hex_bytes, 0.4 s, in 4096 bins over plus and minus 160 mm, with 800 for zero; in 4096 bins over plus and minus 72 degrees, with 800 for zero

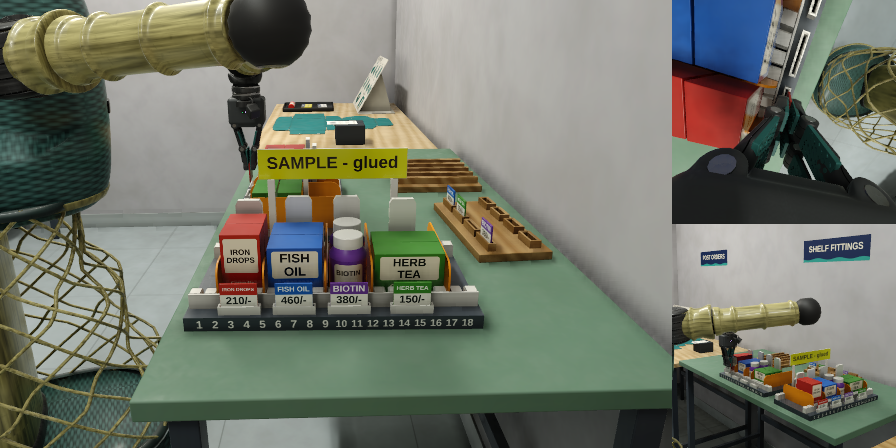R -203 296 1287, 0 100 0, -100 0 -4, 2. Base. Camera 384, 0 33 94, 100 1 0

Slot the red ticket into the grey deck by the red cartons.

7F47E78528007FF80EFEF800800800
